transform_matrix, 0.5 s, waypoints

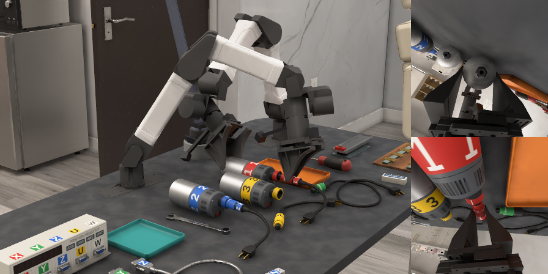R 385 -44 47, 35 -17 -92, -12 97 -22, 20. L 206 -82 36, 83 -10 -55, -11 94 -33, 65. Camera 1443 -1304 661, -70 65 -30, 68 74 -1
right matrix: -0.927 -0.121 0.355 0.385 -0.190 0.967 -0.167 -0.044 -0.323 -0.223 -0.920 0.047; gripper: 0.020
left matrix: -0.551 -0.111 0.827 0.206 -0.338 0.936 -0.100 -0.082 -0.763 -0.334 -0.553 0.036; gripper: 0.065

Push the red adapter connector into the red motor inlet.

right matrix: -0.929 -0.126 0.349 0.382 -0.193 0.967 -0.165 -0.046 -0.316 -0.221 -0.923 0.045; gripper: 0.010
left matrix: -0.552 -0.110 0.827 0.206 -0.336 0.936 -0.100 -0.082 -0.763 -0.333 -0.554 0.036; gripper: 0.055
